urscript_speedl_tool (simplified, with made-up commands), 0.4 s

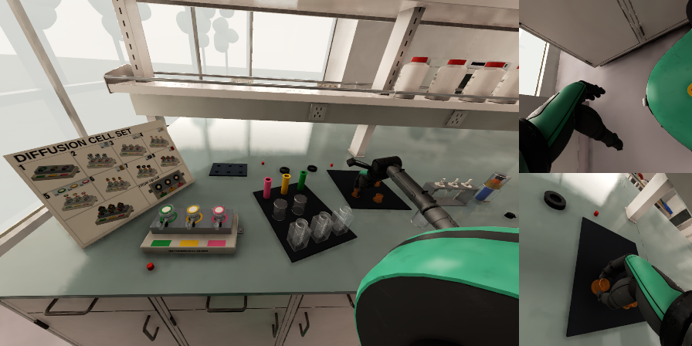R 463 462 602, 0 100 0, 38 0 93, 20, tips 15 29 125, 24 65 125, 6 63 125, -10 40 66, -22 39 60. L -312 925 -182, -7 98 -20, 47 -14 -87, 96, tips 15 12 123, 21 -106 124, 4 -106 125, -13 -107 122, -28 -104 102. Base. Head -32 28. Camera 1344, 3 54 84, 100 -5 0

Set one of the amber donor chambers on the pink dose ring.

right: speedl(in_tool([0.001, -0.001, -0.021, 0.00, 0.00, 0.00]), a=5)
right: rq_move(245)
right: set_thumb([0.002, 0.016, -0.004])
right: set_index([-0.002, -0.008, -0.003])
right: set_middle([0.000, -0.008, -0.003])
right: set_ring([0.000, 0.000, -0.010])
right: set_little([0.002, 0.000, -0.011])
left: speedl(in_tool([0.000, 0.000, 0.000, 0.00, 0.00, 0.00]), a=5)
left: rq_move(0)
left: set_thumb([0.000, 0.000, 0.000])
left: set_index([0.000, 0.000, 0.000])
left: set_middle([0.000, 0.000, 0.000])
left: set_ring([0.000, 0.000, 0.000])
left: set_little([0.000, 0.000, 0.000])
set_base([0.000, 0.000, 0.000])
set_head([0.00, 0.00])
